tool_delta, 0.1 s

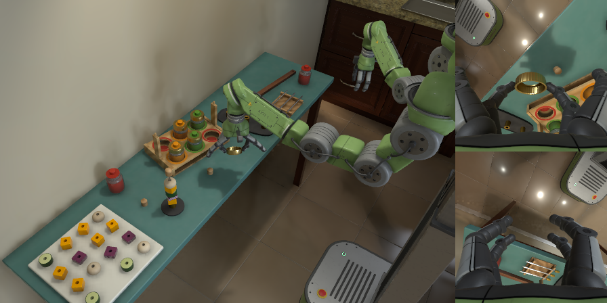R 619 992 1456, 1 100 0, -13 0 -99, 60, tips 18 -38 147, 18 38 147, -18 38 147, -18 -38 146. L 53 994 1006, 2 100 -7, -99 1 -14, 126, tips 19 98 130, 18 -103 128, -18 -35 147, -18 34 147. Base. Camera 1131, 2 70 71, 100 -3 0

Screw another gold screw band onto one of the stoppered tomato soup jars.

R500500500500500500501t500499500i500501500m500500500r500500500 L526548505495511538500t500500500i500500500m500519496r500481496 B500500500
